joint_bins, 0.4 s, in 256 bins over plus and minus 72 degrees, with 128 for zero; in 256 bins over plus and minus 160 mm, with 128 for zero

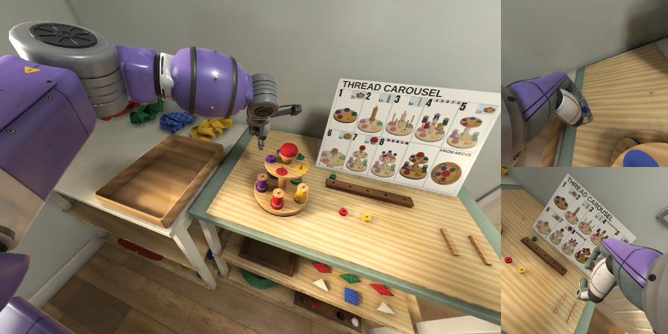R joints 102 72 -43 105 -102 83 -161, 534 -345 231, 0 0 -100, 99 17 0, 12, tips 17 28 106, 18 66 108, 6 43 74, -10 40 66. L joints 137 32 -113 90 64 -70 92, 645 153 107, 1 -2 -100, -91 -42 0, 7, tips 15 -30 124, 16 -61 125, 7 -44 66, -10 -41 58. Torso joints 331. Base. Head 20 43. Camera 190 28 436, 69 24 -68, 33 -94 0

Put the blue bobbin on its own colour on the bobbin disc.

128 128 128 128 128 128 128 33 128 128 128 128 128 128 128 128 128 128 128 128 133 149 141 135 150 154 85 0 128 128 128 128 128 128 128 127 127 127 127 127 128 128 128 128 128 128
